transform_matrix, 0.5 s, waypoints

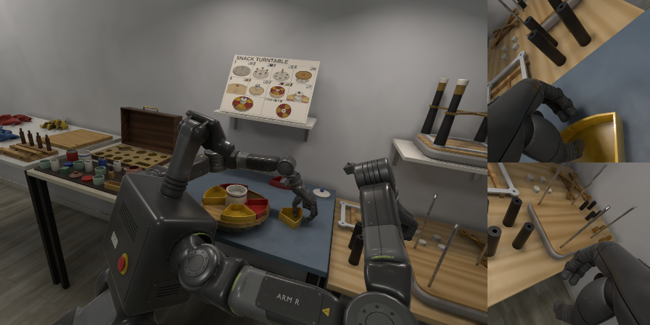R 541 -389 192, 0 0 -100, 92 -38 0, 29, tips 15 24 124, 24 69 125, 6 69 125, -10 41 66, -21 40 59. L 649 -49 28, -3 3 -100, -52 85 4, 32, tips 15 -23 124, 24 -70 125, 7 -70 125, -10 -40 66, -21 -39 60. Base. Camera -105 -586 594, 58 73 -37, 80 -60 8
right matrix: 0.383 0.924 -0.003 0.541 0.924 -0.383 -0.002 -0.389 -0.003 -0.002 -1.000 0.192; gripper: 0.029; thumb: 0.015 0.024 0.124; index: 0.024 0.069 0.125; middle: 0.006 0.069 0.125; ring: -0.010 0.041 0.066; little: -0.021 0.040 0.059
left matrix: -0.854 -0.519 -0.025 0.649 -0.520 0.854 0.034 -0.049 0.004 0.043 -0.999 0.028; gripper: 0.032; thumb: 0.015 -0.023 0.124; index: 0.024 -0.070 0.125; middle: 0.007 -0.070 0.125; ring: -0.010 -0.040 0.066; little: -0.021 -0.039 0.060
base: 0.000 0.000 0.000

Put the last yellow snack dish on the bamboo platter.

right matrix: 0.383 0.924 -0.003 0.541 0.924 -0.383 -0.002 -0.388 -0.003 -0.002 -1.000 0.192; index: 0.023 0.069 0.125; ring: -0.010 0.041 0.065
left matrix: -0.854 -0.520 -0.024 0.649 -0.520 0.853 0.034 -0.049 0.002 0.042 -0.999 0.026; gripper: 0.017; thumb: 0.015 -0.030 0.124; index: 0.024 -0.060 0.125; middle: 0.007 -0.062 0.125
